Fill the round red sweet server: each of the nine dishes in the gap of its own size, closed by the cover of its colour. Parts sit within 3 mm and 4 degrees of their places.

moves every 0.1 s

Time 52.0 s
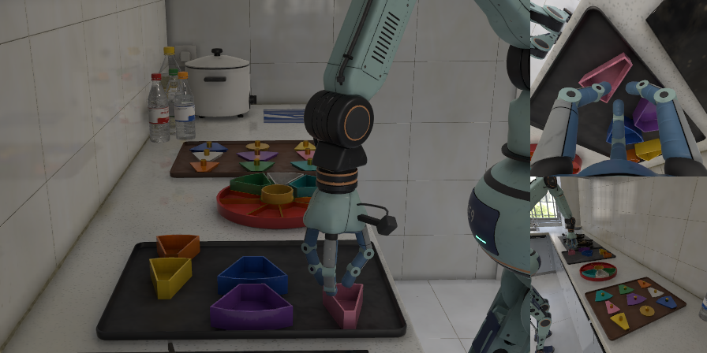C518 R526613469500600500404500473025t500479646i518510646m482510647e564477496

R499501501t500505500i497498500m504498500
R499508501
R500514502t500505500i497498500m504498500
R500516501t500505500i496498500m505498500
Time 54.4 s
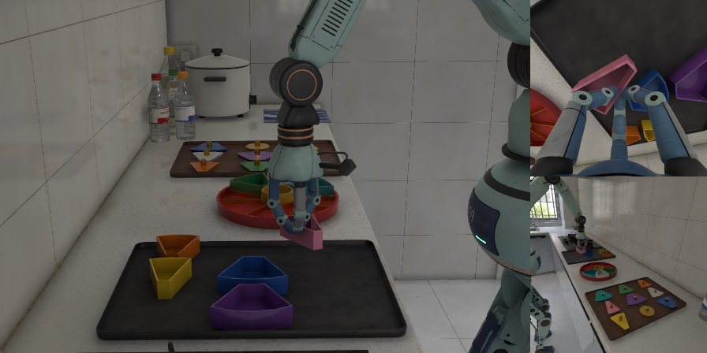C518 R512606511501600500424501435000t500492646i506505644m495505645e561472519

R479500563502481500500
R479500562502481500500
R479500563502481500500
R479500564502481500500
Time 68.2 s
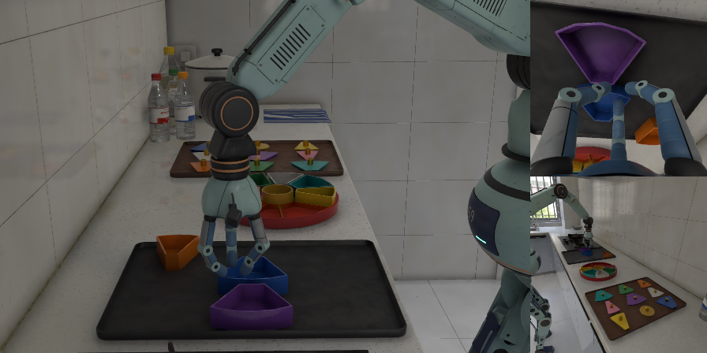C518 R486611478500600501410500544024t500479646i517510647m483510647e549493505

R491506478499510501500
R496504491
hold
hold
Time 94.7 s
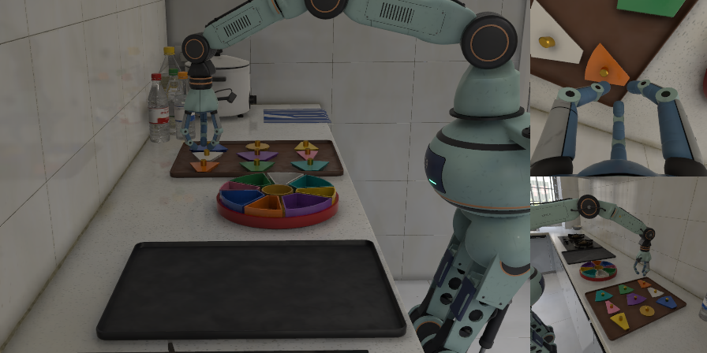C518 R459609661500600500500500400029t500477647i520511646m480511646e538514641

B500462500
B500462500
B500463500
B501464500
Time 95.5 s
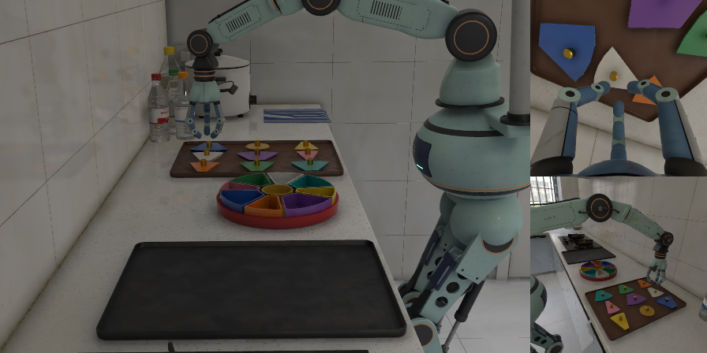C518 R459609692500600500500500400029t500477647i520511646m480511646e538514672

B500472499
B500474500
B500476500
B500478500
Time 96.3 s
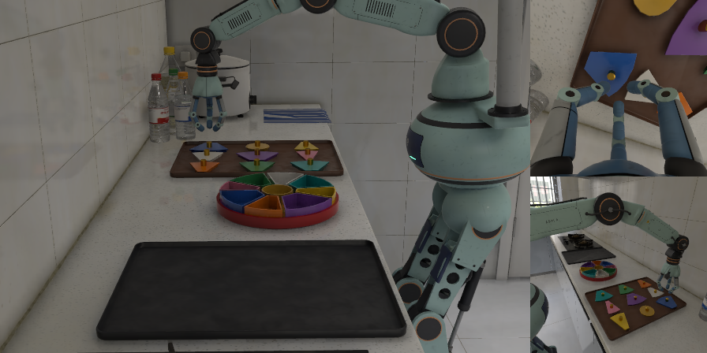C518 R459609711500600500500500400029t500477647i520511646m480511646e538514691

B500489500
B500491500
B500494500
B500497500
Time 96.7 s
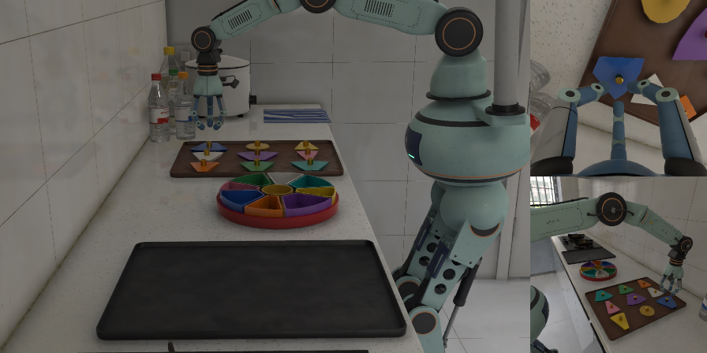C518 R459609715500600500500500400029t500477647i520511646m480511646e538514695

hold
hold
hold
hold
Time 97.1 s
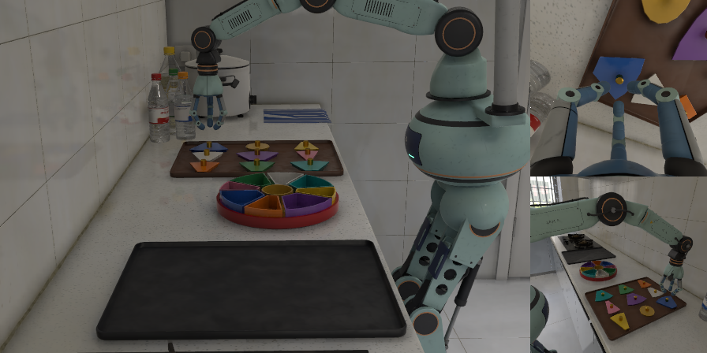C518 R459609715500600500500500400029t500477647i520511646m480511646e538514695

R499513499t500506499i496498500m504498500
R498526498
R499531498t500505500i496498500m504498500
R500524500t500504500i496498500m504498500
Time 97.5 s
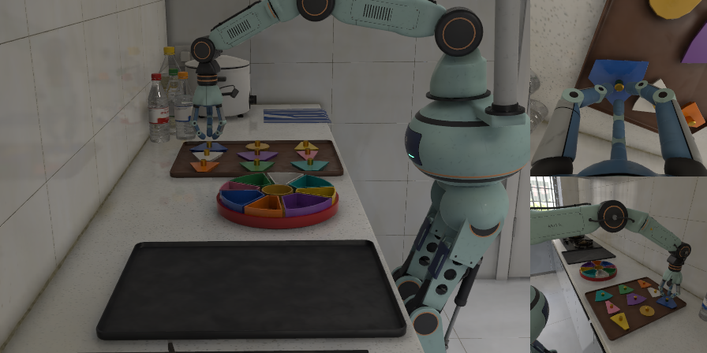C518 R459617715500600500500500400021t500483646i517510646m484510646e536520696

R500515500t500504500i496498500m504498500
R500508500t500505500i496498500m504497500
Rt500504500i496497500m504497500
Rt500499500i498499500m499500500
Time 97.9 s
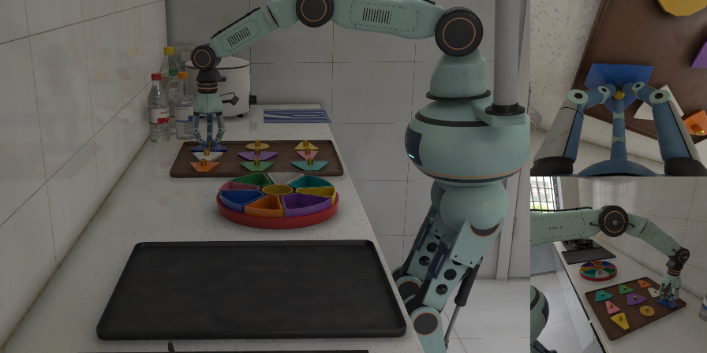C518 R459621715500600500500500400013t500487647i513508647m487508647e536523696

Rt500510494i487493492m513492492
R500500500t500520488i476486482m525485482
R500493500t500523485i472484477m529483477
R500484499500501500500t500518489i478487484m524486483
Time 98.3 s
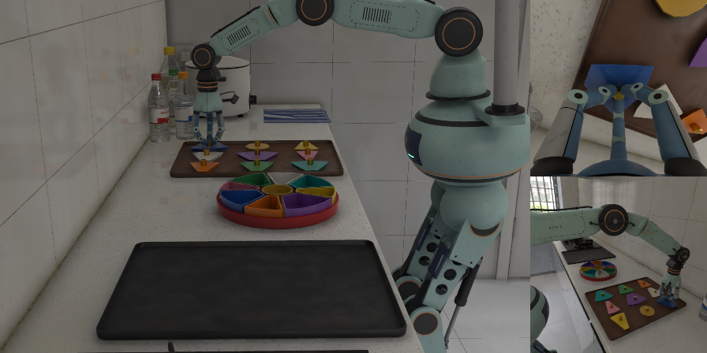C518 R459619715500600500500500400009t500488645i511507645m488507646e536522696

R502472494500502500500t500518490
R503464486500503500500t500519489i477486483m525485482
R506465471500507500500t500522487i474485480m528483478
R509473457500510499500t500524485i471483477m530482475
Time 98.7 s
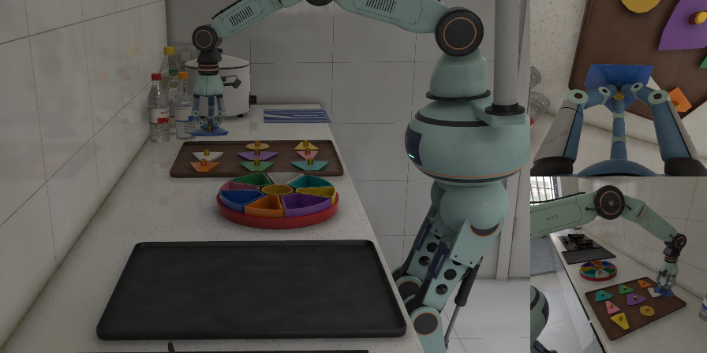C518 R461606706499600500492500400009t500488645i511506645m488507646e538509692

R511485448500512499500t500525483i470483475m531481473
R512494442500513500500
R512499440499514500500
R513499439499515499500
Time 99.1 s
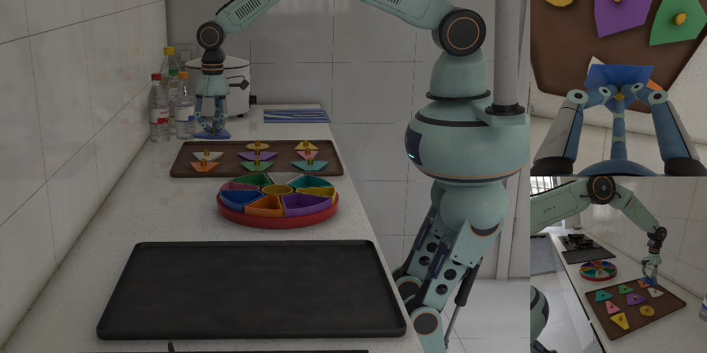C518 R466603681500600500472500404009t500489645i511507645m488507646e541498679

R513500440499514499500
R512500440500514500500
R512500440500514500500
R513499440499514500500
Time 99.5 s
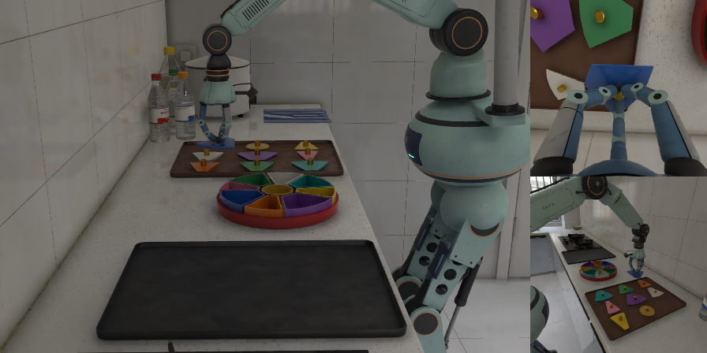C518 R470603658500600501454501411009t500489645i511507645m488507646e544494666

R513500440499514500500
R513500440499514500500
R513500440499514499500
R513499438499515499500
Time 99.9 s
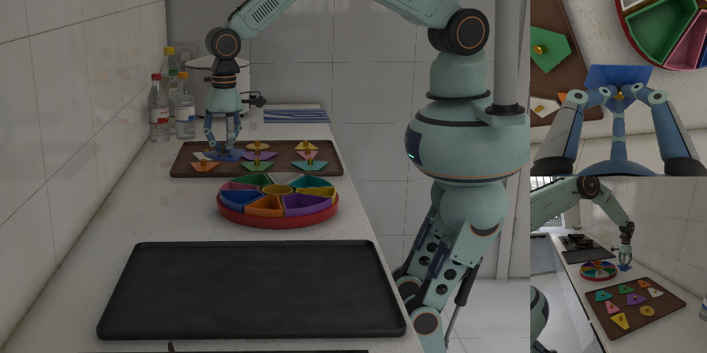C518 R477603628500600500434500424009t500489645i511507645m488507646e546494652

R512500441499514500500
R513500440500514500500
R513499441500514500500
R512500441499514500500
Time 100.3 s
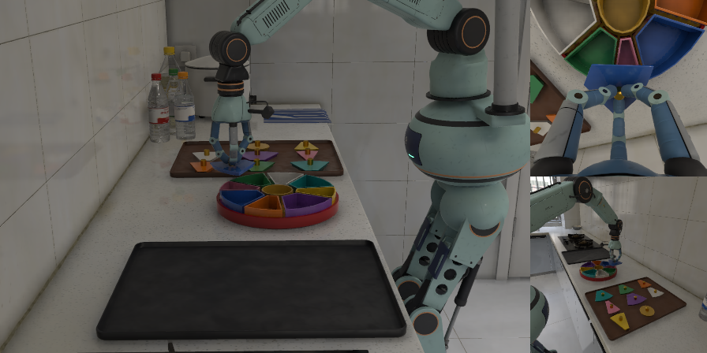C518 R482603602500600501420501440009t500489645i511507645m488507646e549498639

R511501444499513500500
R511503451499511500500
R508504464499508500500
R504504479499505500500
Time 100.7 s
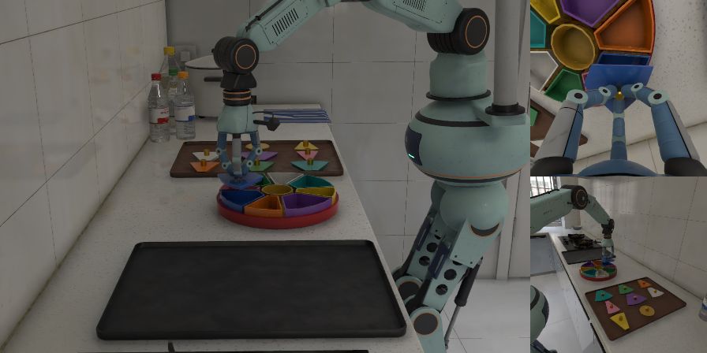C518 R486605583500600500412500453009t500489645i511507645m488507646e551505628

R502503491
R500501498500501500500
hold
hold
hold
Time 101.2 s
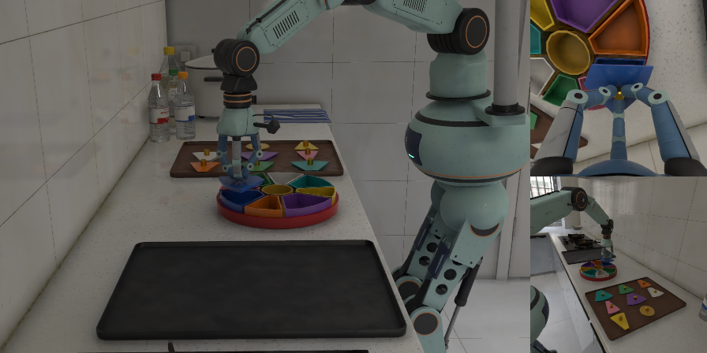C518 R486605582500600500411500454009t500489645i511507645m488507646e551506627

hold
hold
R501507500501501501500
R502514500503502502500
R502514500t499524484m531480472
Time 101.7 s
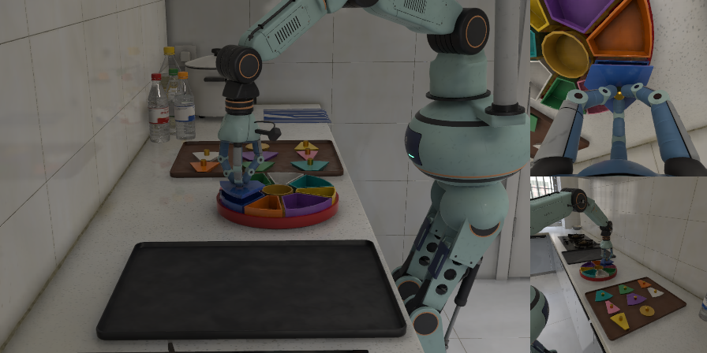C518 R487609582499600503410500456009t500489645i511507645m488507646e551508626

R501510500
R500507500
R500506500
R500505500
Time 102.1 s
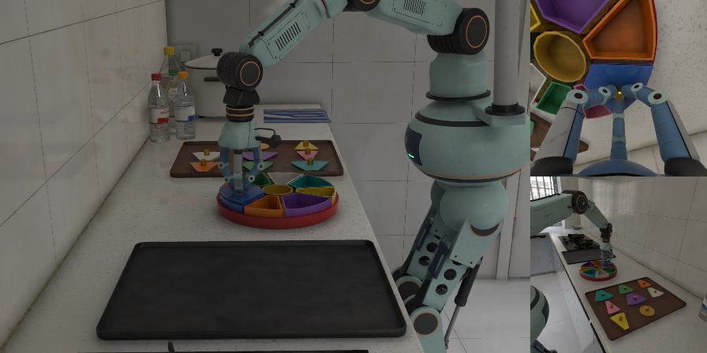C518 R487613582499600503410500456009t500489645i511507645m488507646e551510625

R500504500
hold
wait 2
Rt500513493i484490490m518489489
Rt500501500i499500500m501500500
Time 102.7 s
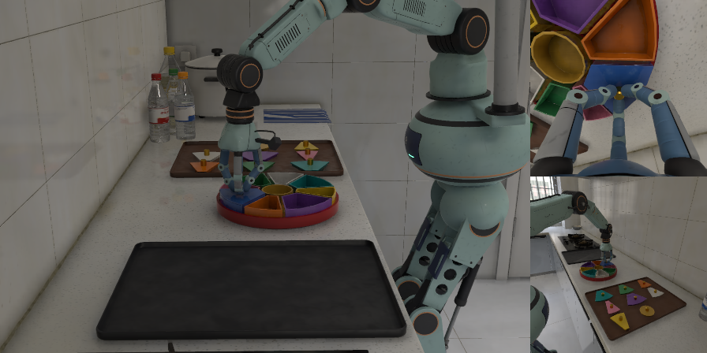C518 R487613582499600503410500456010t500488645i511507645m488507646e551511625

R500500500500499501500t500498500i502501500m498501500
R500499500t500496500i503502500m497502500
R500493500t500492500i506504500m494503500
R500486502t500491500i507504500m493503500
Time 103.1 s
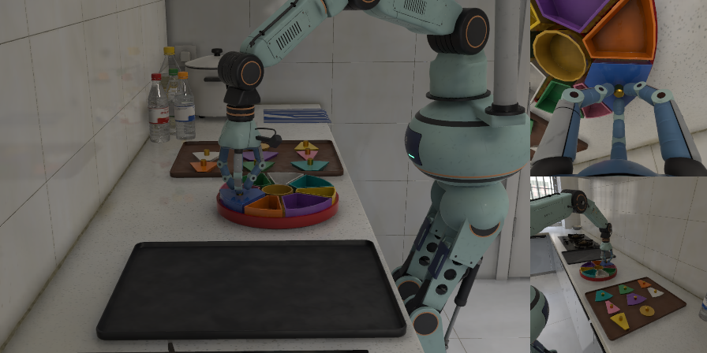C518 R486611582498600503411499455021t500482646i516510646m484510646e551509625

R498481511m495502500
R495480522t500497501i503501501m498501500
R490486537500499499500
R486495550
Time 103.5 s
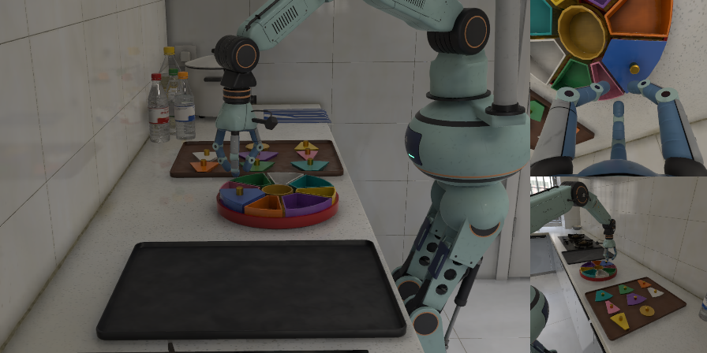C518 R484604594498600503411499454030t500477647i520512647m480511646e551501631

R485499558
R485500560500499500500
R484500561
R484500561500499499500
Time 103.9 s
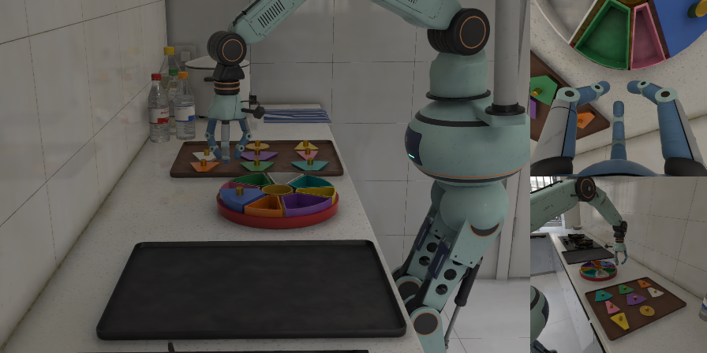C518 R477604620498600502412499453030t500477647i520511647m480511646e547496644

R484500561500499499500
R485500562
R485500561500499500500
R484500560
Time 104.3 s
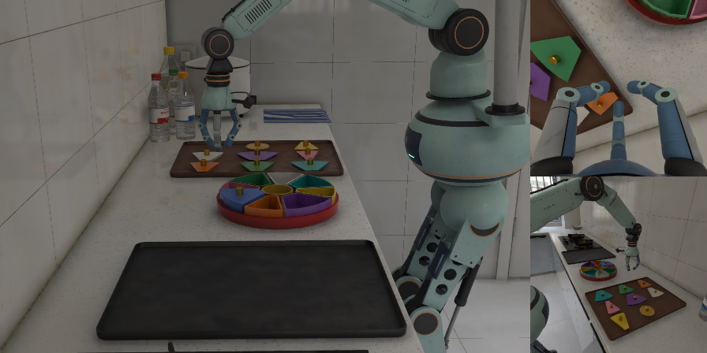C518 R471604647499600501412500452030t500477647i520511647m480511646e544495658

R484500560
R485500561500499500500
R485503560
R484507560
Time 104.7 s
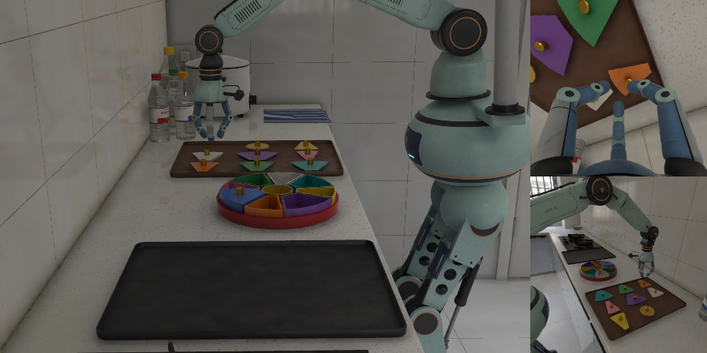C518 R465605670499600500413500451030t500477647i520511647m480511646e541499672

R486517555500500499500
R487525548500499500500
R491524536
R494516522
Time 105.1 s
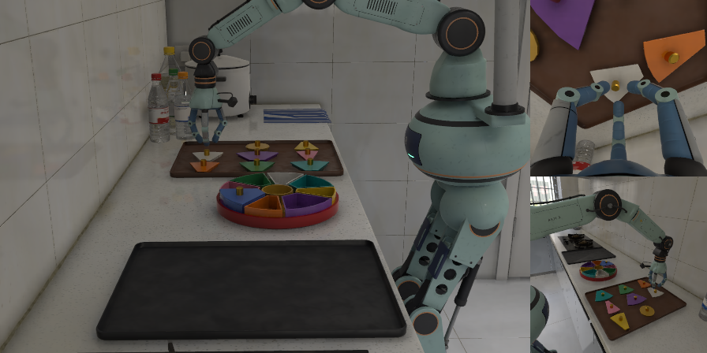C518 R459614692500600500413500450030t500477647i520511647m480511646e537511683

R498508509
hold
R500500500
hold
R500501500t500505500i495497500m504498500
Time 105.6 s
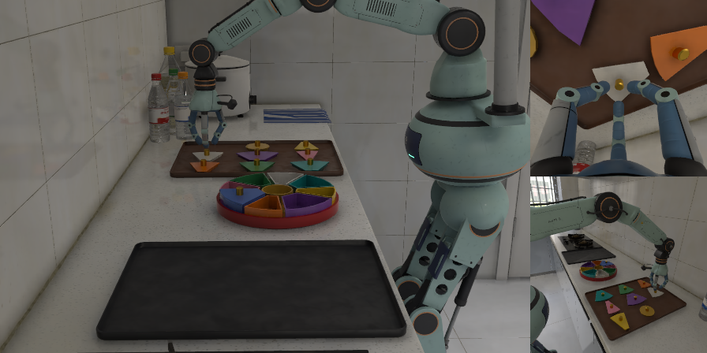C518 R459615693500600500413500450030t500477647i520511647m480511646e536513684

R500505499
R500510499t500506500i495497500m504498500
R500512499t500505500i495497500m504498500
R500510500t500505500i495497500m504498500
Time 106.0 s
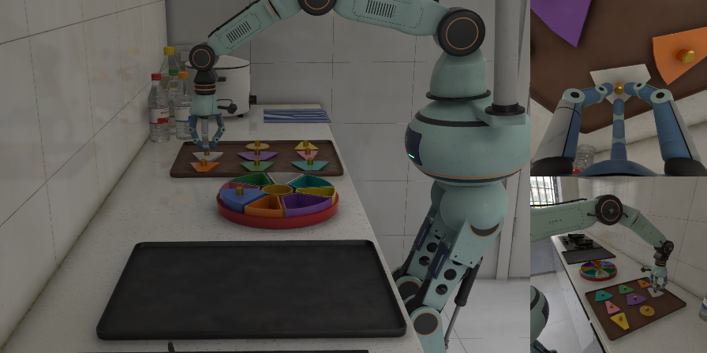C518 R459619693500600500413500450018t500483647i514508647m485509646e535515684

R501508500t500505500i495497500m504498500
R500505500t500505500i495497500m504497500
R500503500t500505498i493496496m506496497
Rt500515491i479489486m519489487
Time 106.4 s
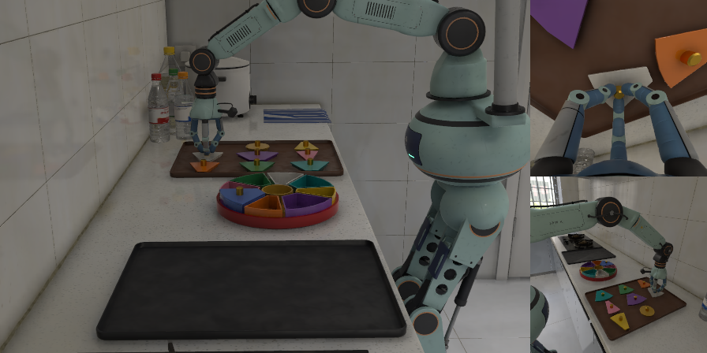C518 R459621693500600500413500450012t500487647i512506648m487508647e535517684

Rt500524484i469483474m530483476
R500499500t500526482i467481470m533481472
R500492500i467482471
R500482499
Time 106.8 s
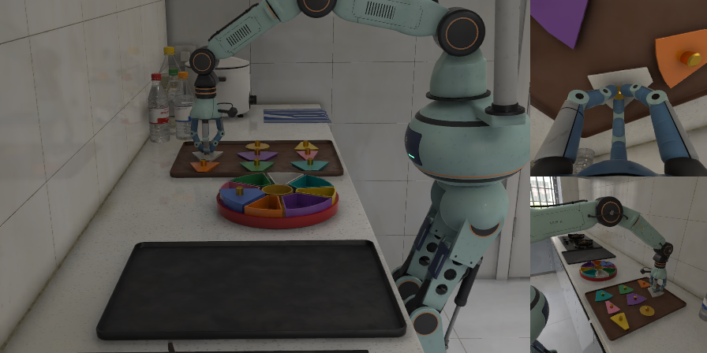C518 R459620693500600500413500450009t500489646i510506646m488507646e535516684

R505469492
R512461483500501499500t500524484
R522466469500502499500
R531477456500503500500
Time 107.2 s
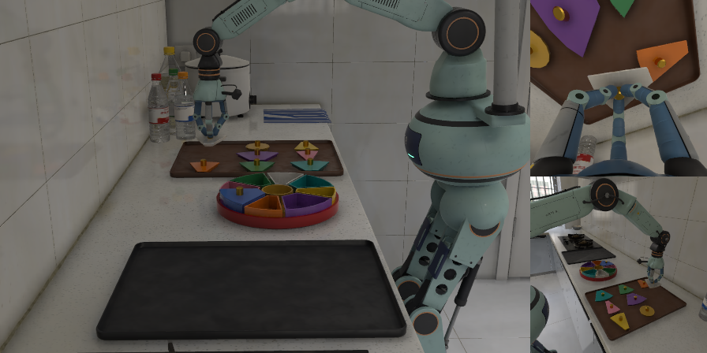C518 R464606685500600500413500451009t500489645i510506646m488507646e540501680

R535489450500503500500
R538496446500503499500
R538500446499504499500
R538500446499504499500
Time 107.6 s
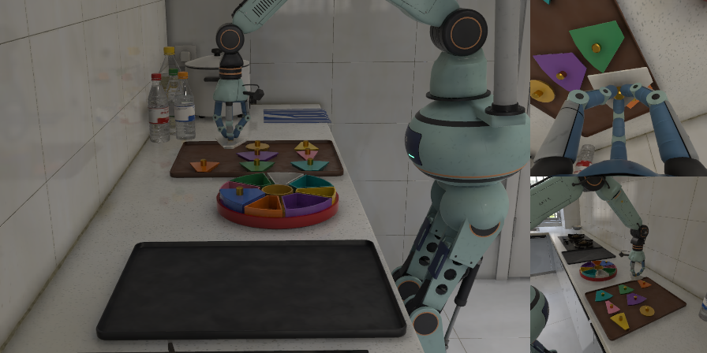C518 R480603662499600500410500456009t500489645i510506646m488507646e548486668

R538500446499503499500
R537500447500503499500
R538499445500504499500
R538500446499504500500
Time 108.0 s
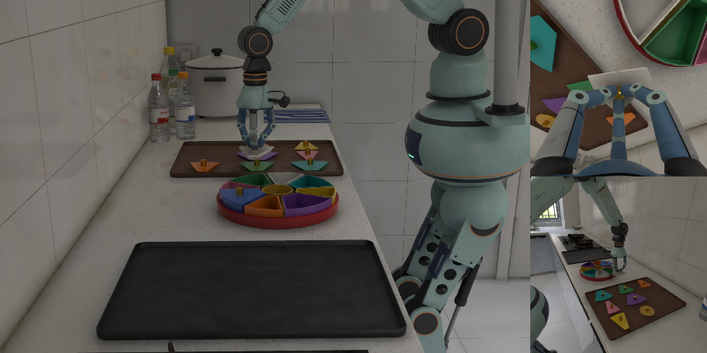C518 R497603639500600501408500461009t500489645i510506646m488507646e556479656

R536501450499503500500
R532502455499502499500
R523504466499502499500
R515506478i467483471m533482472
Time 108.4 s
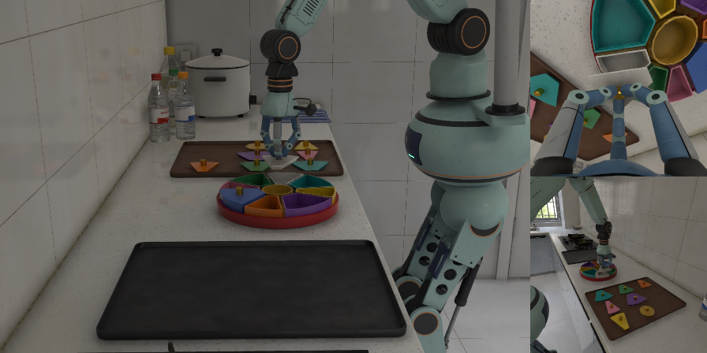C518 R510604620500600500406500465009t500489645i510506646m488507646e561476646

R507504490
hold
hold
hold
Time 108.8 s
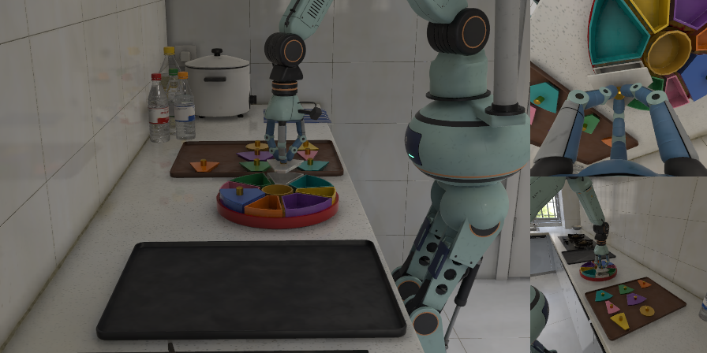C518 R512605617500600500406500465009t500489645i510506646m488508646e561477644

hold
hold
hold
R500506500500500501500
R501512500500500502500
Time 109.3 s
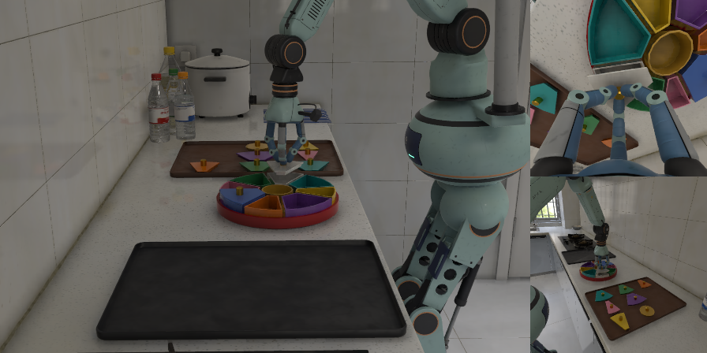C518 R512607617499600500406499465009t500489645i510506646m488508646e561477644

R501513500
R500510500
R500507500
R500506500t500523485i466484472
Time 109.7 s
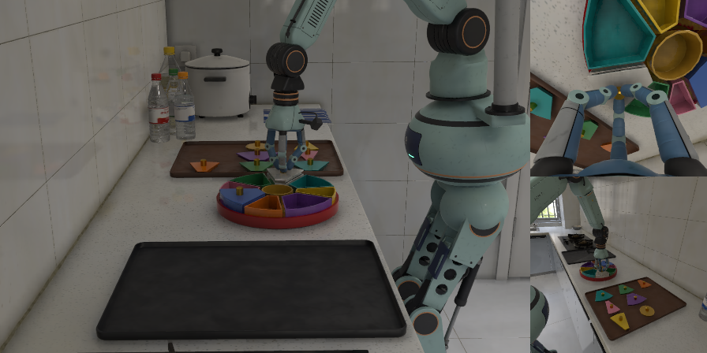C518 R512611617498600500406498465009t500489645i510506646m488508646e559480643

R500505500
R500504500
hold
hold
hold
